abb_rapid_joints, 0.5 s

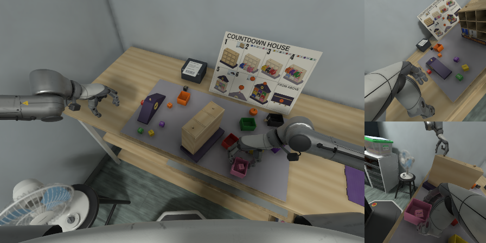R joints 10 70 -43 131 84 -47 -15, 355 -237 55, -32 16 -93, 44 90 0, 45, tips 13 19 134, 26 80 136, 7 80 135, -10 44 64. L joints 64 80 -96 120 43 -24 45, 574 291 141, 0 0 -100, -78 62 0, 65, tips 12 -10 134, 26 -91 135, 7 -91 135, -11 -43 71. Torso joints 800. Base. Head -2 55. Camera 125 -3 687, 56 -2 -83, -3 -100 0
T_ROB_R: MoveAbsJ [10.0,70.4,-42.8,131.1,83.5,-47.2,-14.5], vmax, fine, tool0;
T_ROB_R: g_MoveTo 44.5;
T_ROB_R: Set_thumb [13.5,19.3,133.9];
T_ROB_R: Set_index [25.8,80.0,135.5];
T_ROB_R: Set_middle [7.1,80.1,135.3];
T_ROB_R: Set_ring [-10.3,43.9,64.3];
T_ROB_L: MoveAbsJ [64.1,79.7,-96.1,120.3,42.6,-24.2,44.7], vmax, fine, tool0;
T_ROB_L: g_MoveTo 65.3;
T_ROB_L: Set_thumb [11.9,-9.9,134.2];
T_ROB_L: Set_index [26.0,-91.3,135.5];
T_ROB_L: Set_middle [6.8,-91.5,135.4];
T_ROB_L: Set_ring [-10.7,-43.1,70.9];
Set_torso [799.6];
Set_base [0.0,0.0,0.0];
Set_head [-2.0,55.5];

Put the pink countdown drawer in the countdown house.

T_ROB_R: MoveAbsJ [29.7,65.2,-42.5,132.2,97.2,-64.0,-14.8], vmax, fine, tool0;
T_ROB_R: g_MoveTo 29.5;
T_ROB_R: Set_thumb [15.0,42.7,129.1];
T_ROB_R: Set_index [24.5,68.4,133.1];
T_ROB_R: Set_middle [6.6,68.5,132.2];
T_ROB_R: Set_ring [-11.5,45.7,60.4];
T_ROB_L: g_MoveTo 66.0;
T_ROB_L: Set_thumb [11.7,-9.9,134.2];
T_ROB_L: Set_index [26.0,-91.5,135.5];
T_ROB_L: Set_middle [6.8,-91.6,135.4];
T_ROB_L: Set_ring [-10.7,-43.0,71.0];
